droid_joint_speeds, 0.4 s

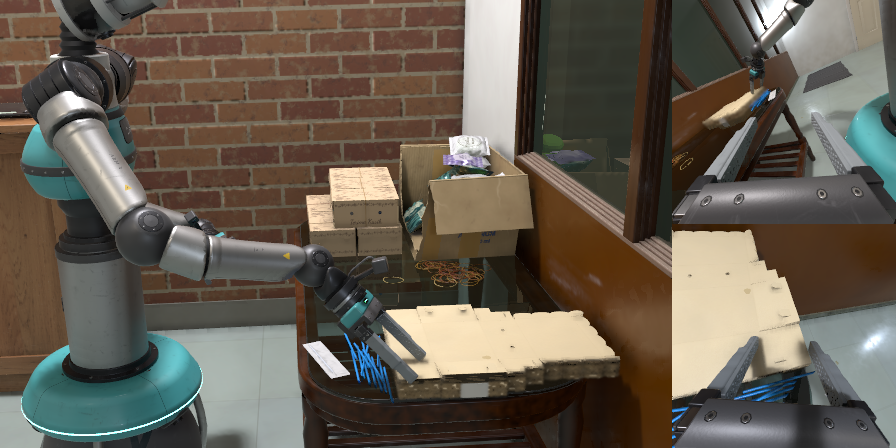R joints 33 39 -44 68 11 -43 -125, 576 -354 544, 69 -26 -68, -32 -95 4, 74. L joints -22 17 11 83 110 -84 43, 238 117 546, 32 -94 -7, -88 -27 -38, 80. Torso joints 25. Camera 394 -1491 1144, 5 95 -30, 100 -6 -2

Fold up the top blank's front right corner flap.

[0.01, -0.04, -0.04, 0.02, -0.20, -0.11, 0.03, 0.08, 0.00, 0.00, 0.00, 0.00, 0.00, 0.00, 0.00, 0.00, 0.000]
